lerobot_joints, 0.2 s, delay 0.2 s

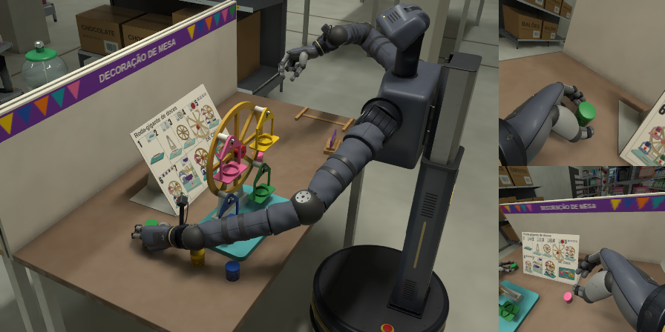R joints 97 46 -70 133 64 -68 109, 444 -9 314, 9 68 -73, 99 -2 10, 20, tips 15 29 124, 24 64 126, 6 64 125, -10 40 66, -21 39 59. L joints 29 68 -35 49 149 -32 -12, 601 618 28, 58 -64 -50, -74 -67 0, 53, tips 15 -13 125, 24 -81 126, 6 -81 125, -10 -40 66, -21 -39 60. Torso joints 574. Base. Camera -225 1585 1049, 38 -75 -54, -89 -46 0
{"right_j1.pos": 97.2, "right_j2.pos": 46.0, "right_j3.pos": -70.2, "right_j4.pos": 133.4, "right_j5.pos": 64.1, "right_j6.pos": -67.9, "right_j7.pos": 108.8, "right_grip.pos": 20, "right_thumb_x.pos": 15.4, "right_thumb_y.pos": 29.5, "right_thumb_z.pos": 124.3, "right_index_x.pos": 24.1, "right_index_y.pos": 63.9, "right_index_z.pos": 125.5, "right_middle_x.pos": 6.3, "right_middle_y.pos": 64.3, "right_middle_z.pos": 125.0, "right_ring_x.pos": -9.8, "right_ring_y.pos": 39.9, "right_ring_z.pos": 66.0, "right_little_x.pos": -21.3, "right_little_y.pos": 39.4, "right_little_z.pos": 59.4, "left_j1.pos": 28.7, "left_j2.pos": 67.7, "left_j3.pos": -35.3, "left_j4.pos": 49.3, "left_j5.pos": 149.0, "left_j6.pos": -32.4, "left_j7.pos": -11.8, "left_grip.pos": 55, "left_thumb_x.pos": 14.6, "left_thumb_y.pos": -13.0, "left_thumb_z.pos": 124.9, "left_index_x.pos": 23.9, "left_index_y.pos": -81.0, "left_index_z.pos": 125.9, "left_middle_x.pos": 5.9, "left_middle_y.pos": -81.2, "left_middle_z.pos": 125.3, "left_ring_x.pos": -9.6, "left_ring_y.pos": -40.1, "left_ring_z.pos": 66.0, "left_little_x.pos": -21.1, "left_little_y.pos": -38.7, "left_little_z.pos": 59.8, "t1.pos": 574.3, "forward.pos": 0.0, "left.pos": 0.0, "turn_left.pos": 0.0}

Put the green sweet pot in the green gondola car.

{"right_j1.pos": 97.2, "right_j2.pos": 46.0, "right_j3.pos": -70.2, "right_j4.pos": 133.4, "right_j5.pos": 64.1, "right_j6.pos": -67.9, "right_j7.pos": 108.8, "right_grip.pos": 21, "right_thumb_x.pos": 15.4, "right_thumb_y.pos": 29.4, "right_thumb_z.pos": 124.7, "right_index_x.pos": 24.1, "right_index_y.pos": 64.5, "right_index_z.pos": 125.7, "right_middle_x.pos": 6.3, "right_middle_y.pos": 64.2, "right_middle_z.pos": 124.9, "right_ring_x.pos": -9.8, "right_ring_y.pos": 39.7, "right_ring_z.pos": 66.1, "right_little_x.pos": -21.2, "right_little_y.pos": 39.3, "right_little_z.pos": 59.1, "left_j1.pos": 28.7, "left_j2.pos": 67.7, "left_j3.pos": -35.3, "left_j4.pos": 49.3, "left_j5.pos": 149.0, "left_j6.pos": -32.4, "left_j7.pos": -11.9, "left_grip.pos": 39, "left_thumb_x.pos": 15.2, "left_thumb_y.pos": -22.3, "left_thumb_z.pos": 124.4, "left_index_x.pos": 23.9, "left_index_y.pos": -71.0, "left_index_z.pos": 125.5, "left_middle_x.pos": 5.8, "left_middle_y.pos": -72.6, "left_middle_z.pos": 124.9, "left_ring_x.pos": -9.7, "left_ring_y.pos": -40.2, "left_ring_z.pos": 66.0, "left_little_x.pos": -20.8, "left_little_y.pos": -38.7, "left_little_z.pos": 59.8, "t1.pos": 574.3, "forward.pos": 0.0, "left.pos": 0.0, "turn_left.pos": 0.0}
